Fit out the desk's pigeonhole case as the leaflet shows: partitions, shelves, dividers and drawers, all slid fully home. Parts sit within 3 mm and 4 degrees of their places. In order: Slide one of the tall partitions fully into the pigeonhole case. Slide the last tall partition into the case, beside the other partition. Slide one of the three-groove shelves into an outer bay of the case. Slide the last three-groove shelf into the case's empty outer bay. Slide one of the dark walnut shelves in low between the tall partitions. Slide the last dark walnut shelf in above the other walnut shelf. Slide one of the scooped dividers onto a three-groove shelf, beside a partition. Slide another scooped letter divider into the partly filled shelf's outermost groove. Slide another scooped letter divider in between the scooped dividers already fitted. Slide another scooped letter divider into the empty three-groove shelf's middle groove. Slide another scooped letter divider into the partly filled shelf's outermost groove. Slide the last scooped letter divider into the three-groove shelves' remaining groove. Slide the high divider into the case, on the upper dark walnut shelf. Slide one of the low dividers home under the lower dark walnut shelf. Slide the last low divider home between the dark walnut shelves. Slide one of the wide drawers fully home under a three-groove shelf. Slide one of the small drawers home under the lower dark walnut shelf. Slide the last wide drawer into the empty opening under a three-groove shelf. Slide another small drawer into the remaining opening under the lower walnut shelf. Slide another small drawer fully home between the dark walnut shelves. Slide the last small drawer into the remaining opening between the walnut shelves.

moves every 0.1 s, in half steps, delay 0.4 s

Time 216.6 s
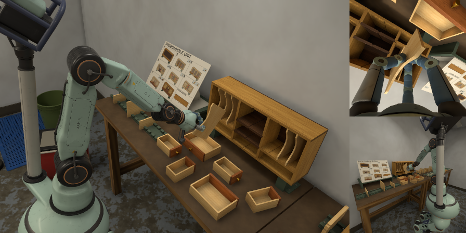C534 R544680498571554546445502583001t500489646i504505645m494505644e438588447

R577506416520502471500
R576506414520502469500
R574506415519502469500
R565508433516500474500
R556508455512500479500
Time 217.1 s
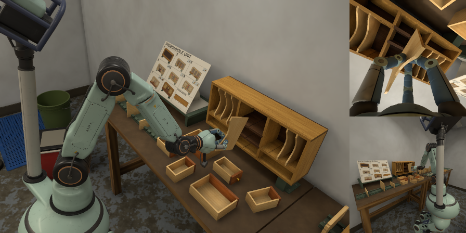C534 R566681475582527551446502584001t500489646i504505645m494505644e461595445

R548504486507502488500
R538500513
R520498516
hold
hold
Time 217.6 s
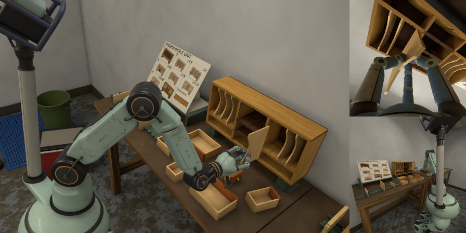C534 R585682455584498554446502584001t500489646i504505645m494505644e484611435

hold
R505502504
R510502506501498498500
R514502508
R514502508502496501500
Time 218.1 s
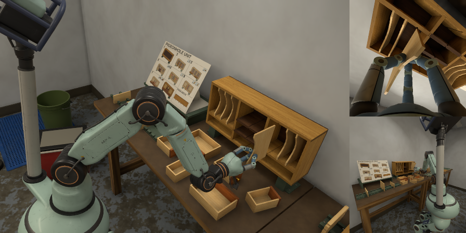C534 R590682457585496553447502585001t500489646i504505645m494505644e486614436

R512502509
R510502506500498500500
R509502505
R507502505
hold
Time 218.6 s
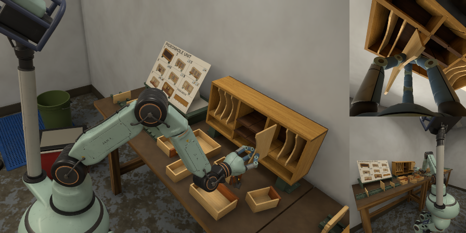C534 R592682459584495555445501584001t500489646i504505645m494505644e488616436

hold
R500498500
hold
hold
R500500500
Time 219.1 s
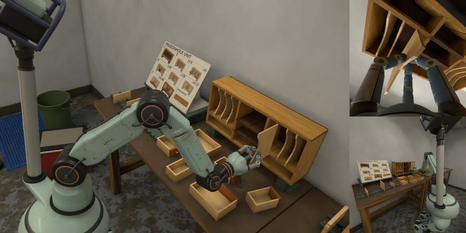C534 R595683460583495555445501583001t500489646i504505645m494505644e489617437

hold
hold
R502500501
R507502505
R512500509
R513500509
R512500509
R508500507t500517490
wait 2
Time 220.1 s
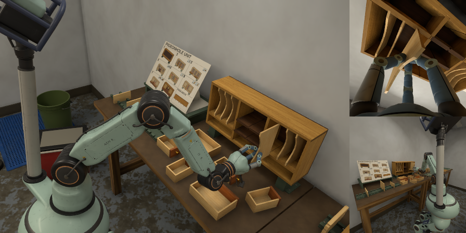C534 R596683461583495555445501583001t500489646i504505645m494505644e490618437

hold
R494502493
R482502486
R477500482
R478500485501498498500
